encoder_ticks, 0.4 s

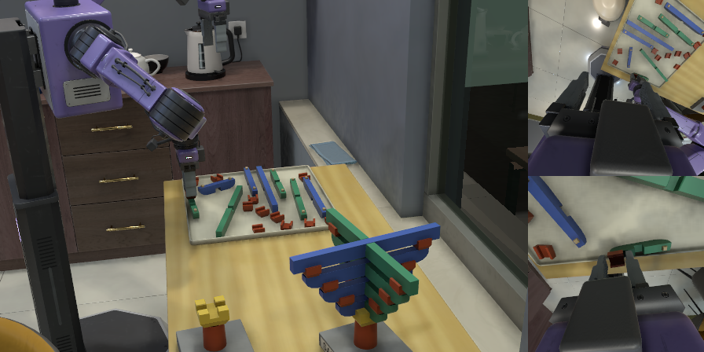R joints 47 67 89 137 -106 -91 113, 272 -198 55, 0 0 -100, -18 -98 0, 35. L joints 131 7 71 90 102 97 -138, 421 -54 402, 0 0 -100, 0 -100 0, 94. Torso joints 805. Base. Camera -189 -1789 772, 36 85 -39, 91 -41 -4
2577,2813,3063,3610,844,1018,3332,35,3544,2132,2854,3069,3212,3149,482,94,805,0,0,2048

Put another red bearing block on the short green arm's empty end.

2643,2621,3093,3548,990,863,3555,35,3542,2133,2854,3070,3212,3147,482,94,806,0,0,2048
